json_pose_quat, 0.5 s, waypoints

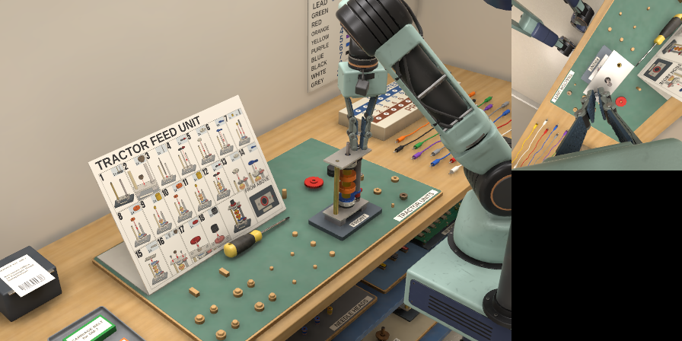R 419 -118 1009, 0 1 -100, 62 78 1, 9. Base. Camera -379 981 1748, 62 -60 -52, -71 -70 -4
{"arm": {"position": [0.419, -0.118, 1.009], "rotation": [0.000, 0.329, 0.944, 0.004], "gripper": 0.009}, "base": [0.000, 0.000, 0.000]}

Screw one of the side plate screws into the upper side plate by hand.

{"arm": {"position": [0.419, -0.118, 1.008], "gripper": 0.024}}
